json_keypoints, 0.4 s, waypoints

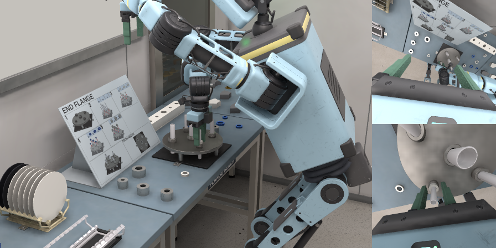R 324 26 81, -1 0 -100, -25 -97 0, 35. L 520 141 481, 0 0 -100, 0 -100 0, 110. Base. Camera -121 1867 908, 24 -90 -37, -97 -26 -1
{"right": {"points": [325.0, 26.2, 201.0, 330.9, 53.0, 81.0, 317.3, -0.3, 81.1]}, "left": {"points": [519.8, 141.3, 600.6, 520.1, 76.4, 480.6, 520.2, 206.4, 480.7]}, "base": [0.0, 0.0, 0.000]}

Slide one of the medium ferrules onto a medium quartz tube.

{"right": {"points": [326.7, 26.0, 245.9, 332.3, 53.0, 125.9, 319.3, -0.4, 125.9]}, "left": {"points": [502.2, 142.1, 562.8, 502.3, 106.4, 442.5, 502.3, 179.6, 443.1]}, "base": [-0.2, -0.1, 0.000]}
